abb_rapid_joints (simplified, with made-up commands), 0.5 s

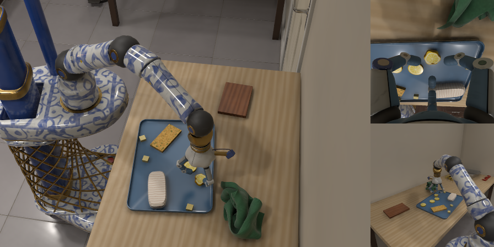R joints 33 49 -18 60 15 73 77, 499 -398 45, 0 0 -100, -60 -80 0, 50, tips 0 -33 133, 29 17 133, -29 16 133. Torso joints 468. Base. Camera 466 -1212 1274, -1 64 -77, 100 -3 -3
MoveAbsJ [33.1,49.4,-18.3,60.3,14.6,72.5,76.9], v10, fine, tool0;
g_MoveTo 49.7;
Set_thumb [0.0,-32.5,133.3];
Set_index [28.7,16.6,133.4];
Set_middle [-28.6,16.4,133.5];
Set_torso [468.2];
Set_base [0.0,0.0,0.0];

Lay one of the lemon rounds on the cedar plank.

MoveAbsJ [33.1,50.9,-18.0,62.2,15.0,69.2,76.5], v60, fine, tool0;
g_MoveTo 49.5;
Set_thumb [0.0,-32.6,133.3];
Set_index [28.5,16.6,133.3];
Set_middle [-28.6,16.2,133.6];
Set_base [0.0,-0.1,0.0];
